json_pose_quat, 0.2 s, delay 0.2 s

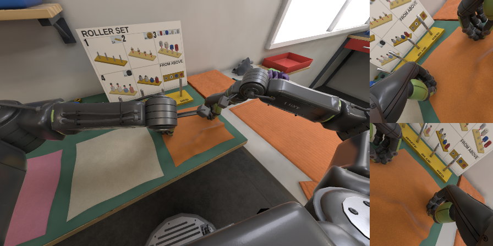R 443 -249 14, 0 1 -100, 92 39 0, 0, tips 15 45 123, 21 56 124, 4 57 124, -13 54 122, -28 56 109. L 411 -63 14, 1 -1 -100, -100 10 -1, 0, tips 15 -42 123, 21 -56 125, 4 -55 125, -12 -55 122, -28 -57 110. Base. Head -17 46. Camera 97 -24 390, 67 -21 -72, -30 -96 0
{"right": {"position": [0.443, -0.249, 0.014], "rotation": [0.003, -0.553, -0.833, -0.002], "gripper": 0.000, "thumb": [0.015, 0.045, 0.123], "index": [0.021, 0.056, 0.124], "middle": [0.004, 0.057, 0.124], "ring": [-0.013, 0.054, 0.122], "little": [-0.028, 0.056, 0.109]}, "left": {"position": [0.411, -0.063, 0.014], "rotation": [0.003, -0.672, 0.741, -0.007], "gripper": 0.000, "thumb": [0.015, -0.042, 0.123], "index": [0.021, -0.056, 0.125], "middle": [0.004, -0.055, 0.125], "ring": [-0.012, -0.055, 0.122], "little": [-0.028, -0.057, 0.110]}, "base": [0.000, 0.000, 0.000], "head": [-0.300, 0.800]}

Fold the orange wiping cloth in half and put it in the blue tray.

{"right": {"position": [0.442, -0.249, 0.012], "rotation": [0.005, -0.553, -0.833, 0.001], "thumb": [0.015, 0.047, 0.124], "index": [0.021, 0.050, 0.125], "middle": [0.004, 0.054, 0.125], "ring": [-0.013, 0.048, 0.122], "little": [-0.027, 0.050, 0.109]}, "left": {"position": [0.410, -0.063, 0.011], "rotation": [0.002, -0.672, 0.741, -0.004], "thumb": [0.015, -0.047, 0.124], "index": [0.021, -0.049, 0.126], "middle": [0.004, -0.054, 0.126], "ring": [-0.012, -0.047, 0.122], "little": [-0.028, -0.049, 0.110]}}
